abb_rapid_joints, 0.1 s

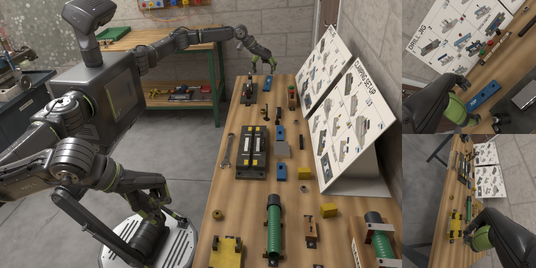R joints 83 86 -62 95 110 -74 -65, 452 -449 202, 35 -20 -91, 40 91 -4, 0, tips 14 37 123, 19 48 125, 6 44 68, -10 41 60, -22 40 55. L joints 82 82 -82 67 93 -53 -20, 482 642 81, 0 14 -99, -100 0 0, 68, tips 15 -6 124, 24 -90 125, 6 -87 125, -10 -40 66, -22 -39 59. Torso joints 383. Base. Camera 748 -837 703, -34 77 -54, 94 33 -12
T_ROB_R: MoveAbsJ [82.8,86.1,-61.9,94.8,109.9,-74.2,-64.9], vmax, fine, tool0;
T_ROB_R: g_MoveTo 0.0;
T_ROB_R: Set_thumb [14.1,37.5,123.3];
T_ROB_R: Set_index [18.8,48.4,124.8];
T_ROB_R: Set_middle [6.1,43.8,68.1];
T_ROB_R: Set_ring [-9.8,41.4,60.3];
T_ROB_R: Set_little [-21.8,39.6,54.8];
T_ROB_L: MoveAbsJ [82.4,82.4,-81.7,66.7,93.1,-52.9,-20.1], vmax, fine, tool0;
T_ROB_L: g_MoveTo 67.6;
T_ROB_L: Set_thumb [15.3,-5.8,124.4];
T_ROB_L: Set_index [23.7,-89.6,125.1];
T_ROB_L: Set_middle [5.9,-87.3,125.4];
T_ROB_L: Set_ring [-9.9,-39.9,65.8];
T_ROB_L: Set_little [-21.6,-39.3,59.1];
Set_torso [383.2];
Set_base [0.0,0.0,0.0];

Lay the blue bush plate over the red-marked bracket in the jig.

T_ROB_R: Set_thumb [14.6,41.3,122.5];
T_ROB_R: Set_index [18.7,50.3,124.8];
T_ROB_R: Set_middle [6.1,43.8,68.0];
T_ROB_R: Set_ring [-10.0,41.6,60.5];
T_ROB_R: Set_little [-21.0,40.1,55.5];
T_ROB_L: MoveAbsJ [80.9,76.5,-85.4,53.3,105.5,-51.0,-27.4], vmax, fine, tool0;
T_ROB_L: g_MoveTo 59.3;
T_ROB_L: Set_thumb [15.3,-7.8,124.4];
T_ROB_L: Set_index [23.7,-87.6,125.1];
T_ROB_L: Set_middle [6.0,-86.3,125.5];
T_ROB_L: Set_ring [-9.9,-39.9,65.9];
T_ROB_L: Set_little [-21.4,-39.3,59.1];
Set_base [0.1,0.1,0.0];
